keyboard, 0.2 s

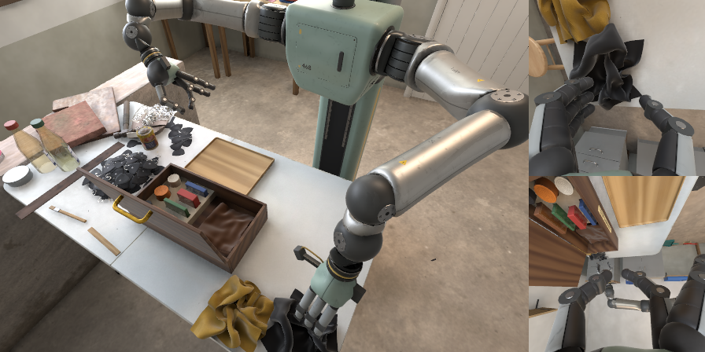R -255 468 710, 52 67 -54, 67 7 74, 13, tips 0 -16 145, 23 103 129, 0 14 147, -23 103 129. L 94 645 195, -18 97 -18, 66 25 71, 67, tips 0 43 145, 23 -42 147, 0 -42 147, -23 -41 147. Base. Camera 729, -3 74 67, 100 4 0

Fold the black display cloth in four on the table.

L> a7 r2 w3 i1 l1
